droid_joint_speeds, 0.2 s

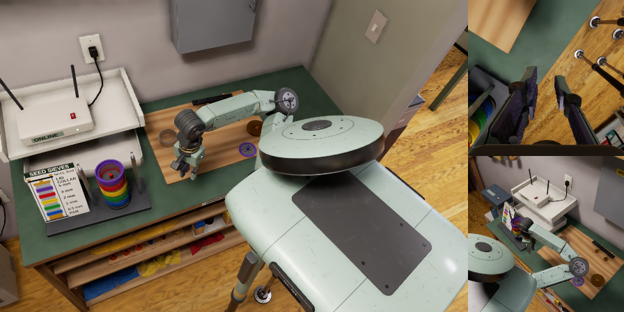R joints 56 104 -57 137 -56 100 -21, 482 82 981, 0 1 -100, -94 -33 -1, 23. Torso joints 619. Base. Camera -50 462 1975, 40 -44 -80, -64 -76 11

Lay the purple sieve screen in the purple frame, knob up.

[0.89, -0.09, -0.09, 0.15, -0.11, -0.05, -0.78, 0.81, -0.004, 0.000, 0.000, 0.00]
